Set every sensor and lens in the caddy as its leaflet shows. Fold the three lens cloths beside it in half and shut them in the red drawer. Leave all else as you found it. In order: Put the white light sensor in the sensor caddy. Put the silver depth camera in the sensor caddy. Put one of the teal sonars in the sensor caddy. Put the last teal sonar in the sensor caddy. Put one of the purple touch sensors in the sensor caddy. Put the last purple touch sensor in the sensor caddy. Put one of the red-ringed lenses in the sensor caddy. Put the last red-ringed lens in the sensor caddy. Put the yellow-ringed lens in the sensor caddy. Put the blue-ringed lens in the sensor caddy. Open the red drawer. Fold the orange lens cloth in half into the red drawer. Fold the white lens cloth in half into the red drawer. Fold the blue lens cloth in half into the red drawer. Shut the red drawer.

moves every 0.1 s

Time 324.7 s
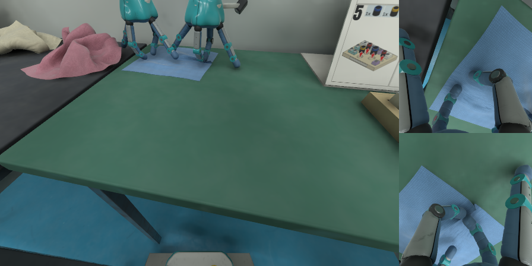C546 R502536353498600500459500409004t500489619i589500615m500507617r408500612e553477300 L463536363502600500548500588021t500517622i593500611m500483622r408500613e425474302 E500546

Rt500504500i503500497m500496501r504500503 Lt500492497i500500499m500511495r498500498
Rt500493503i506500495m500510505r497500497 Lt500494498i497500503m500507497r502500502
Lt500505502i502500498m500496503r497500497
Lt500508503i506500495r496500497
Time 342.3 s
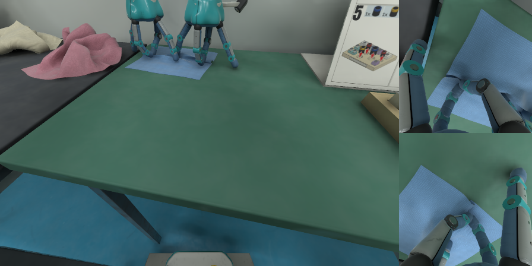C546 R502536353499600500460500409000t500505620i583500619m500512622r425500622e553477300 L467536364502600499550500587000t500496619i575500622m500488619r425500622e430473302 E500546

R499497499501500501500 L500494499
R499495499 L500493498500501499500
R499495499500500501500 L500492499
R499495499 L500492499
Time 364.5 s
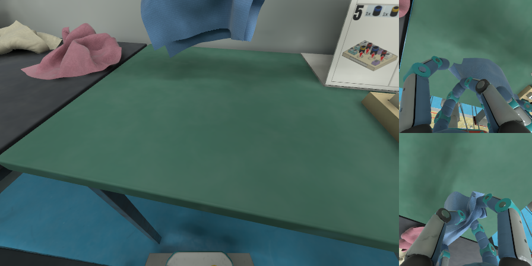C546 R514499321489599503449497414000t500499620i529500623m500511621r402500607e587465301 L482498330512599497546497589000t500498621i540500623m500491618r465500623e411455300 E500546

hold
E500497
E500479
E500451
E500424
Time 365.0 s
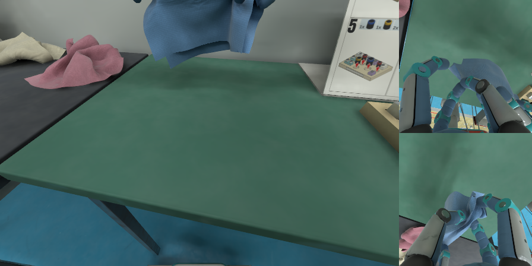C542 R514500320489599503449497414000t500499620i529500623m500511621r402500607e587467300 L482500329512599497546497589000t500498621i540500623m500491618r465500623e411457299 E500542

E500415
E500428
hold
hold
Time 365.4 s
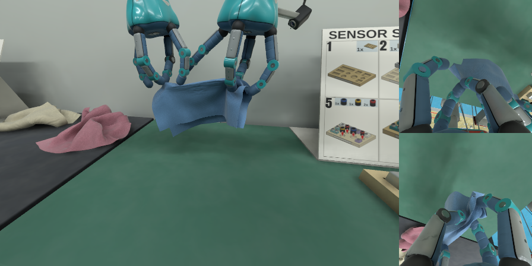C525 R514507318489599503450497414000t500499620i529500623m500511621r402500607e587473297 L482506327512599497546497589000t500498621i540500623m500491618r465500623e411463297 E500525

hold
hold
hold
hold
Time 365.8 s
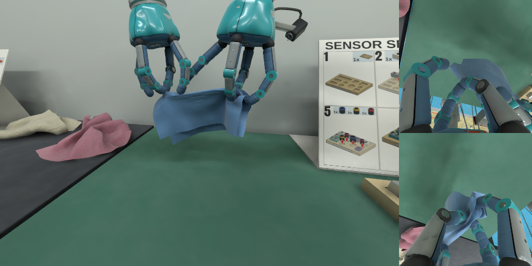C522 R514508318489599503450497414000t500499620i529500623m500511621r402500607e587474297 L482507326512599497546497589000t500498621i540500623m500491618r465500623e411464296 E500522

hold
Ri511500501
Ri512500501
Ri512500501
Ri511500500
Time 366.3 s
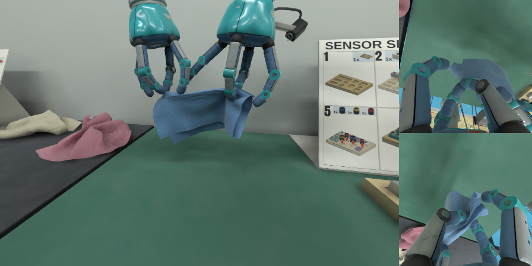C522 R514508318489599503449497414000t500499620i541500624m500511621r402500607e587474297 L482507326512599497546497589000t500498621i540500623m500491618r465500623e411464296 E500522

Ri510500499
hold
hold
hold
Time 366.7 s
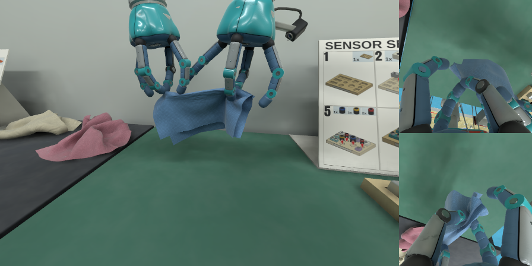C522 R514508318489599503449497414000t500499620i549500623m500511621r402500607e587474297 L482507326512599497546497589000t500498621i540500623m500491618r465500623e411464296 E500522

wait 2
R500498499
R500497498 L500498499
R500495498 L501497499
R500494498500501499500 L501495499501501501500
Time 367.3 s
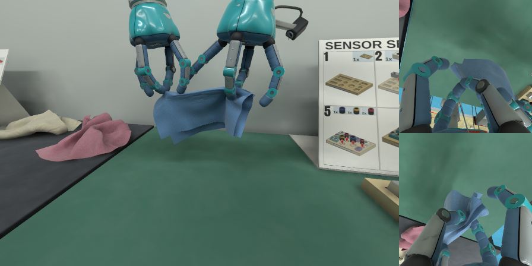C522 R514507317489599503450497414000t500499620i550500623m500511621r402500607e587474297 L482507326512599497546497589000t500498621i540500623m500491618r465500623e412464296 E500522

R500493497 L501494498
R499492496500502499500e500492500 L500493498500501501500
R499492496e500489500 L500492498500500502500
R500492497500502499500e499487500 L501492498
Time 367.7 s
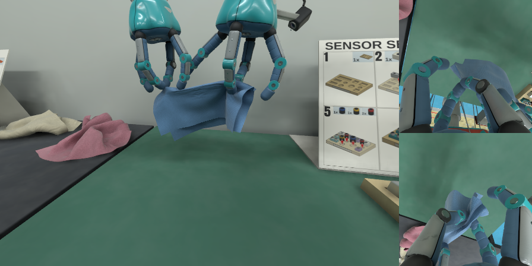C522 R514504316491600503447498415000t500499620i550500623m500511621r402500607e587471297 L482504326510599497547498588000t500498621i540500623m500491618r465500623e413462296 E500522

R500494497e499490500 L501493498500501501500
R499494498500501500500e499493500 L500494499500501501500
R500496498 L500496499
hold
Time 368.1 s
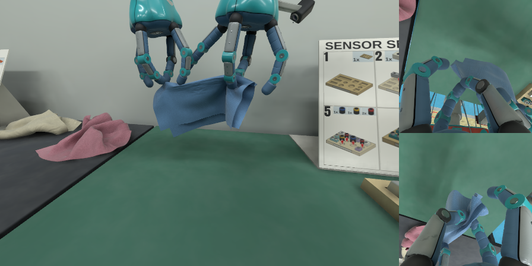C522 R514502316491600503446498416000t500499620i550500623m500511621r402500607e587467297 L482502326508600497547498588000t500498621i540500623m500491618r465500623e414461297 E500522

hold
L500498499
hold
hold
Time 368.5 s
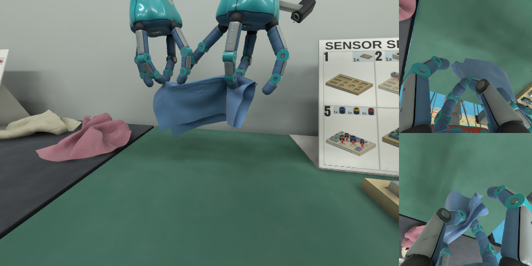C522 R514502316491600503446498416000t500499620i550500623m500511621r402500607e587467297 L482502326508600497547498588000t500498621i540500623m500491618r465500623e414461297 E500522

hold
B497500500
B487500500
B479500500
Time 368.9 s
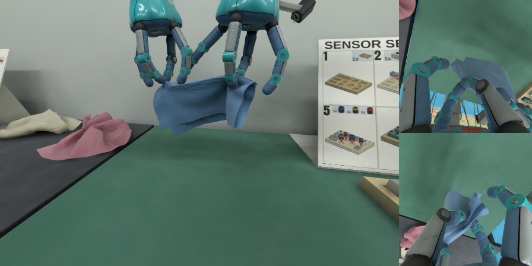C522 R514503316491600503446497416000t500499620i550500623m500511621r402500607e587467296 L482503326508600497547499588000t500498621i540500623m500491618r465500623e414461296 E500522

L500497495501500500500 B479500500
B488500500
B497500496
B500500488
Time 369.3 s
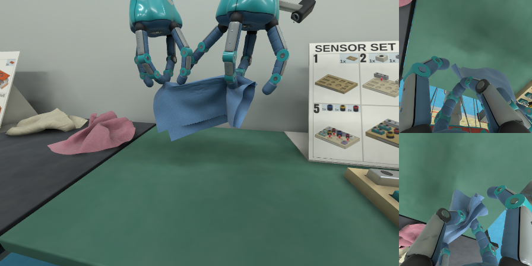C522 R514502316491600503446498416000t500499620i550500623m500511621r402500607e587467297 L482502326508600498547498588000t500498621i540500623m500491618r465500623e414461297 E500522

B499500478
L501496496 B499499470
B500498462
R501500501 L501500501 B501497453
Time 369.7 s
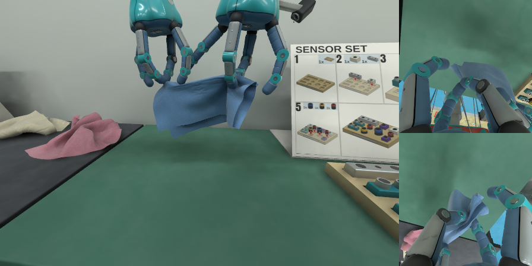C522 R514502316491600503446498416000t500499620i550500623m500511621r402500607e587468298 L482502326509600498547498588000t500498621i540500623m500491618r465500623e414461297 E500522

R502500501499501500500 B501496447
B500494443
L500498500 B500491439
B500489432
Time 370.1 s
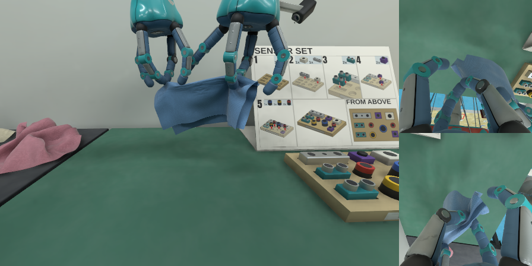C522 R514502316491600503445497416000t500499620i550500623m500511621r402500607e587468298 L483502326509600498547498588000t500498621i540500623m500491618r465500623e414461297 E500522

B500487428
B500484426
R500498499 L500499499 B501481425
B501478424
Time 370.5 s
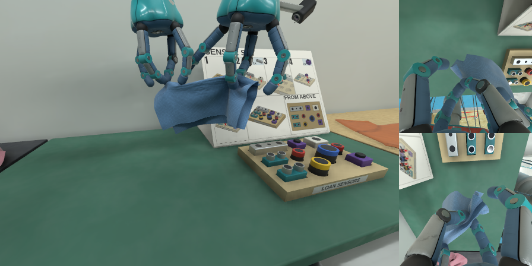C522 R515502316491600503445497416000t500499620i550500623m500511621r402500607e590468295 L483502326508600498547498588000t500498621i540500623m500491618r465500623e417461300 E500522

L501499500 B501476423
B502473421
B504470419
R502500501 B505467426
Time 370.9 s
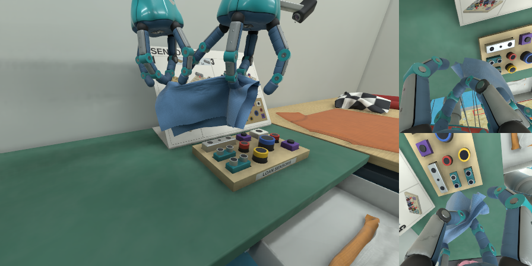C522 R515502316491600503445497416000t500499620i550500623m500511621r402500607e587468298 L483502326509600498547498588000t500499621i540500623m500491618r465500623e414461297 E500522

B506464441
B505461453
B504459459
B504456460
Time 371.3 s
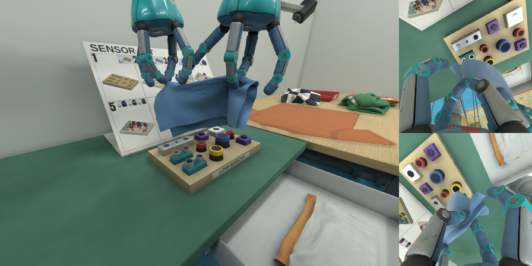C522 R515502316491600502445497416000t500499620i550500623m500511621r402500607e587468297 L483502326508600498547498588000t500498621i540500623m500491618r465500623e414461297 E500522

R500498499 B503454463
B503452476
B502451479
B502449486
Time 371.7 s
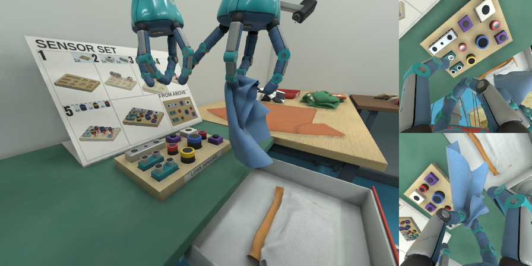C522 R515502316491600502445497416000t500499620i550500623m500511621r402500607e587468297 L483502326508600498547498588000t500498621i540500623m500492618r465500623e414461297 E500522

L500499499 B501447497
B500447501
L499498498
R500498499
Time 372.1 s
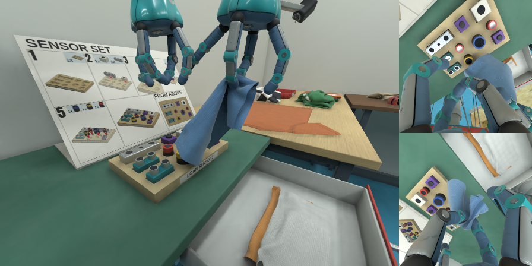C522 R515502316491600502445497416000t500499620i550500623m500511621r402500607e587467297 L483502326508600498547498588000t500498621i540500623m500492618r465500623e414461296 E500522

hold
hold
hold
hold
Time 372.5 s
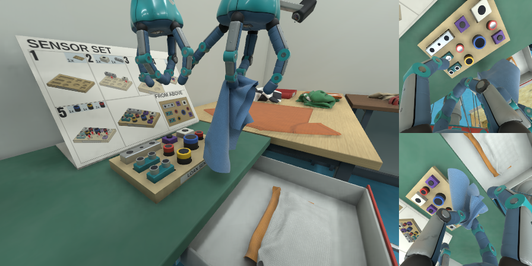C522 R514502316491600502445497416000t500499620i550500623m500511621r402500607e587467297 L483502326508600498547498588000t500498621i540500623m500492618r465500623e414461297 E500522

hold
B500500500
hold
hold
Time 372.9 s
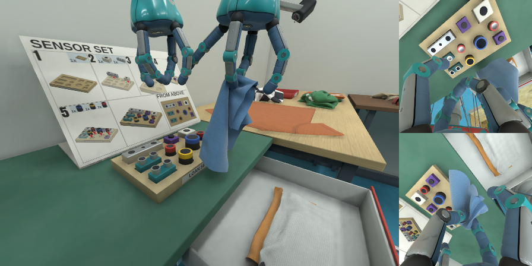C522 R515502316491600502445497416000t500499620i550500623m500511621r402500607e587467297 L483502326509600498548498588000t500499621i540500623m500492618r465500623e414461297 E500522

R501499498 L501498500
hold
R500498499
hold
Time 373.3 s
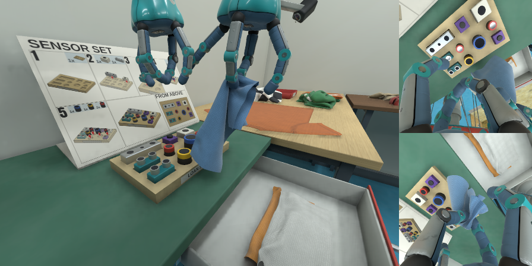C522 R515502316491600502445497416000t500499620i550500623m500511621r402500607e587468297 L483502326508600498547498588000t500498621i540500623m500492618r465500623e414461297 E500522

L500499499
hold
hold
R499499500 L499499499
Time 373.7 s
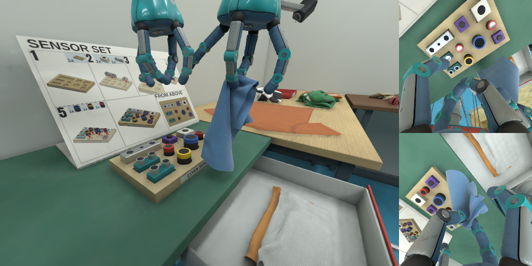C522 R515502316491600502445497416000t500499620i550500623m500511621r402500607e587467297 L483502326508600498547498588000t500498621i540500623m500492618r465500623e414461297 E500522

hold
hold
hold
hold
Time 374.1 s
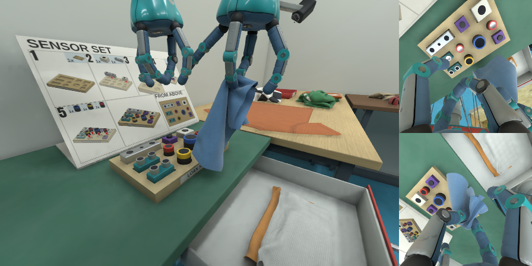C522 R514502316491600502445497416000t500499620i550500623m500511621r402500607e587467297 L483502326508600498547498588000t500498621i540500623m500492618r465500623e414461297 E500522

hold
hold
hold
hold
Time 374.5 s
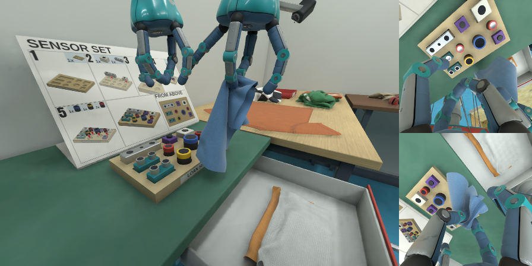C522 R514502316491600502445497416000t500499620i550500623m500511621r402500607e587467297 L483502326508600498547498588000t500498621i540500623m500492618r465500623e414461297 E500522

hold
hold
hold
hold
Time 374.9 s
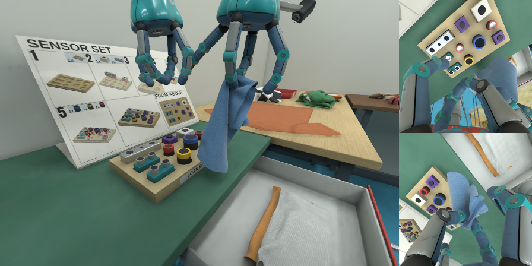C522 R514502316491600502445497416000t500499620i550500623m500511621r402500607e587467297 L483502326508600498547498588000t500499621i540500623m500492617r465500623e414461297 E500522

hold
hold
hold
hold
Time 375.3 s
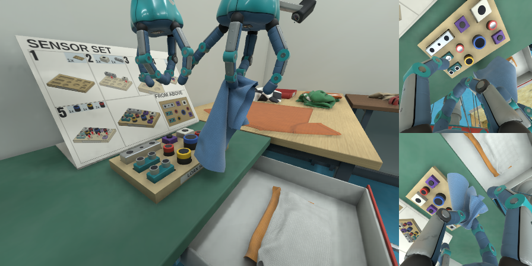C522 R514502316491600502445497416000t500499620i550500623m500511621r402500607e587467297 L483502326508600498547498588000t500498621i540500623m500492618r465500623e414461297 E500522

hold
hold
hold
hold
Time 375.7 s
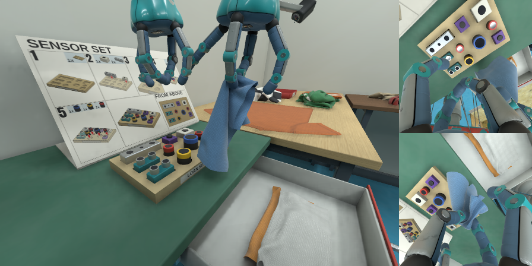C522 R514502316491600502445497416000t500499620i550500623m500511621r402500607e587467297 L483502326508600498547498588000t500498621i540500623m500492617r465500623e414461297 E500522

hold
hold
hold
hold
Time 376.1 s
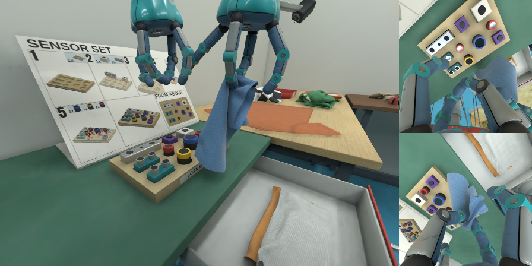C522 R514502316491600502445497416000t500499620i550500623m500511621r402500607e587467297 L483502326508600498547498588000t500499621i540500623m500492617r465500623e414461297 E500522

R500498499 L500498499
R500495499 L500495499
R500489499e499496499 L500489499e500491499
R500483498e498491499 L500483499e500484498
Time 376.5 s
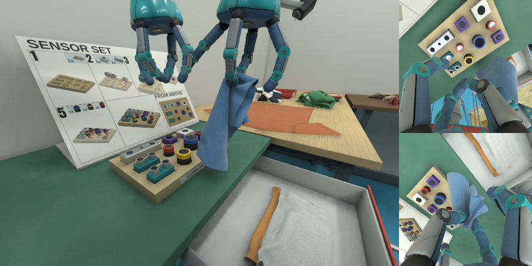C522 R514502316491600502445497416000t500499620i550500623m500511621r402500607e587468297 L483502326508600497547498588000t500498621i540500623m500492618r465500623e414461296 E500522

R500478498e498487499 L500479499e500480498
R500479499e498487499 L500478499e501482498
R500480500e498486499 L500480499e501483499
R500480499e499485498 L500480498e501482498
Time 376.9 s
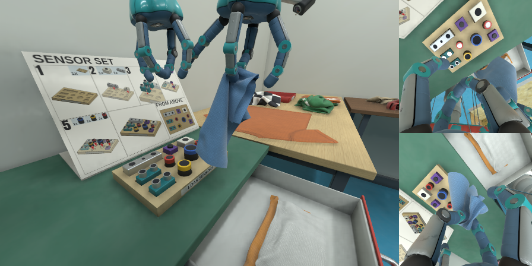C522 R514500316491600502445497416000t500499620i550500623m500511621r402500607e586469297 L483500326509600498547498588000t500499621i540500623m500492617r465500623e415459296 E500522

R500479499e499483498 L500479499e501480498
R500479499e499482498 L500479499e501479498
R500478499e499481498 L500479499e501479498
R500480499e499483499 L500480499e501481499
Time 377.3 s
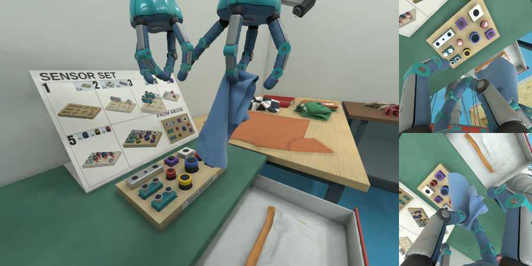C522 R515500316491600502445497416000t500499620i550500623m500511621r402500607e585470296 L483501326508600498547498588000t500498621i540500623m500492618r465500623e415459295 E500522

R500481499e499484499 L500481499e501482499
R500481499e499484499 L500481499e500482499
R500479499e499483499 L500479499e500480499
R500477499e499480499 L500477499e501478499
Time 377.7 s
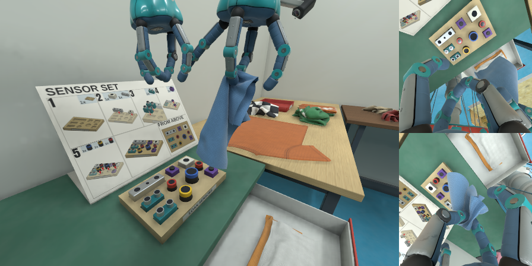C522 R514501316491600502445497416000t500499620i550500623m500511621r402500607e585472296 L483501326508600498547498588000t500499621i540500623m500492617r465500623e415460294 E500522

R500478499e499481499 L500478499e501479499
R500480499e499482499 L500479499e501481499
R500483499e500485499 L500482499e500483499
R500482499e499485499 L500482499e500483499
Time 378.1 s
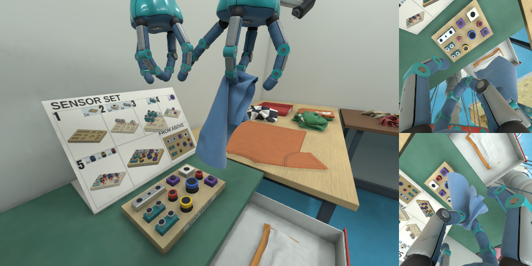C522 R514501316491600502445497416000t500499620i550500623m500511621r402500607e585472295 L483501326508600498547498588000t500498621i540500623m500492617r465500623e415459294 E500522

R500481499e499485499 L500482499e500483500
R500480499e499484499 L500481499e500481500
R500482499e500484499 L500482499e500481500
R500487499e500489499 L500487499e500486500
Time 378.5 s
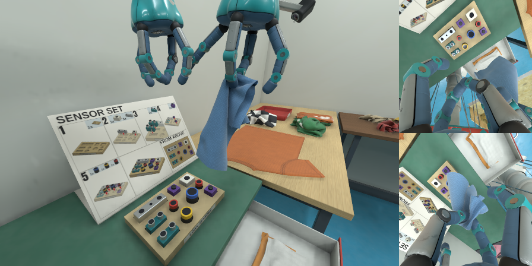C522 R515503316491600502445497416000t500499620i550500623m500511621r402500607e584474295 L483503326508600498547498588000t500498621i540500623m500492618r465500623e415461294 E500522

Re499496500 L500493499e500493500
hold
R500498499
hold
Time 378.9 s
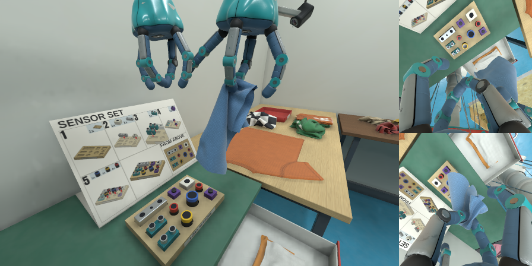C522 R514504316491600502445497416000t500499620i550500623m500511621r402500607e584475295 L483504326508600497547498588000t500499621i540500623m500492617r465500623e415461294 E500522

hold
hold
L499499498499499498500t500488490i509500501m500514493r490500502
R501498498e502493500 L498499497498497496500t500512501i554500487m500488506r442500488
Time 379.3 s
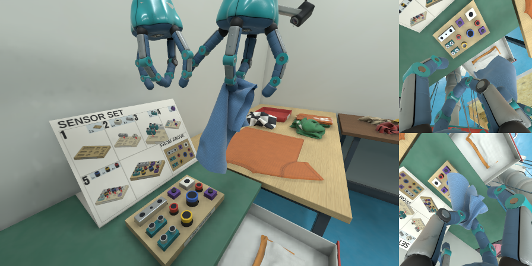C522 R515503316491600502445497416000t500499620i550500623m500511621r402500607e584475295 L482503326510599497546498589000t500499621i546500625m500492618r459500625e415461294 E500522

R502497497e505492499 L496500494497496492500t500527502i550500488m500482505r446500489
R502497497e505492499 L495501492497495489500i535500487r458500484
R503497497e505491499 L494502492496493488500t500517502i515500490r483500490
R504497497e507492499 L494504492495493487500t500506500i508500494r491500494
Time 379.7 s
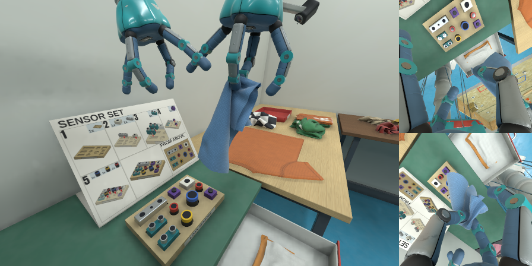C522 R516502315491600502445497416000t500499620i550500623m500511621r402500607e587471295 L481505323526596493538496592037t500525624i593500611m500475623r406500611e406465292 E500522

R505496497e507491498 L494504492495493486500
R506496496e507493498 L494504492496493485500m500500501
R506497495e507496498 L495505492496494486500m500501500r499500499
R506496495 L495506492495494486500t500499500
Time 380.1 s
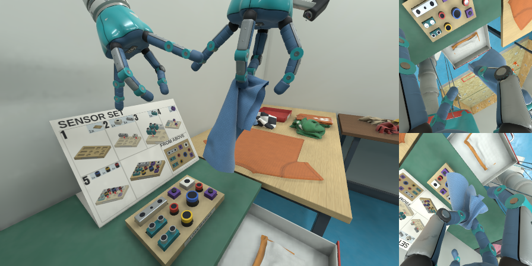C522 R518502314491600503445497416000t500499620i550500623m500511621r402500607e590469294 L479508320547588491528495596038t500526623i596500609m500474623r405500610e395474288 E500522

R507496495 L496506493495494485500m500501500
R507497495 L496508492496494485500
R507496495 L497508492497494486500
R507496495 L499509491496494486500
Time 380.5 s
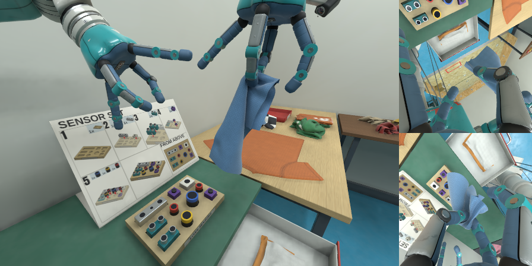C522 R521501312491600502445497416000t500499620i550500623m500511621r402500607e593468293 L478512317566575491517496598036t500525623i596500609m500475623r405500610e386483282 E500522

R507496495 L502510490497494485500
R507496496 L503511488497494484500
R507496495 L504512488497494484500
R506496495e509492496 L505513488498495485500
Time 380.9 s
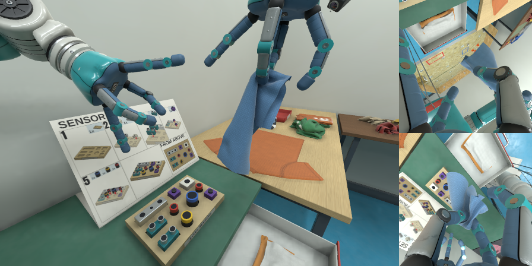C522 R524500311491600502445497416000t500499620i550500623m500511621r402500607e596468292 L480517313582557495508498600036t500525623i596500609m500475623r405500610e379494274 E500522

R506496496e508489496 L507513489498495485500
R506496496e508491496 L508514489498496485500
R505496496 L509514490498496484500
R505497496 L509514491498496484500
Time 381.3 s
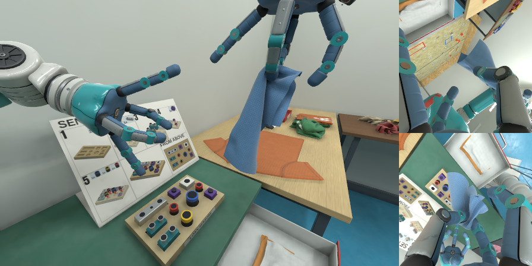C522 R526499310491600503445497416000t500499620i550500623m500511621r402500607e599464290 L483522309592539499502499600036t500525623i596500609m500475623r405500610e378508266 E500522

R504497497 L510514492499497484500
R503497498 L510514493499497484500
R502498498 L511515493500497484500
L512515493500498484500
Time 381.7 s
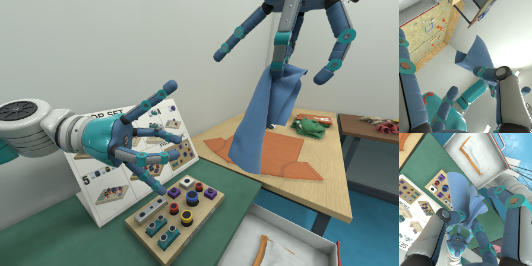C522 R528498309491600502445497416000t500499620i550500623m500511621r402500607e600464290 L489529306599513503497501600036t500525623i596500609m500475623r405500610e383524256 E500522

L513515493500498484500
L514515493501497484500
L515516493501498484500
L515515494501498484500
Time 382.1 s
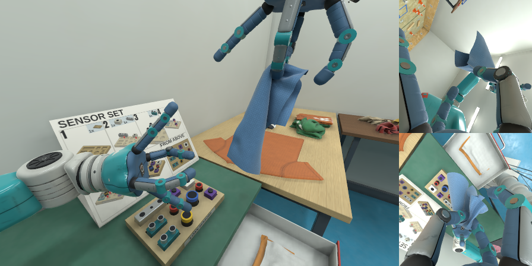C522 R528498309491600502445497416000t500499620i550500623m500511621r402500607e600464290 L495536304599489506494501600036t500525623i596500609m500475623r405500610e395541245 E500522

L515514494502499485500
L515513495502499487500
L512510496501499490500
L508506497501500493500
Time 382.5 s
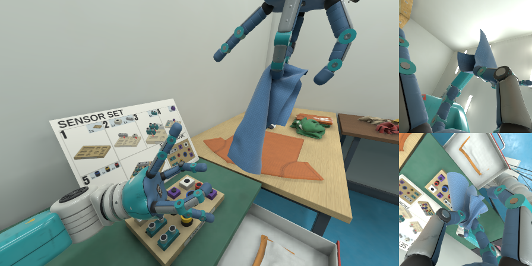C522 R528498309491600502445497416000t500499620i550500623m500511621r402500607e600464290 L500541302595471507493500600036t500525623i596500609m500475623r405500610e410549237 E500522

L503502498501500497500
L501500499
hold
hold
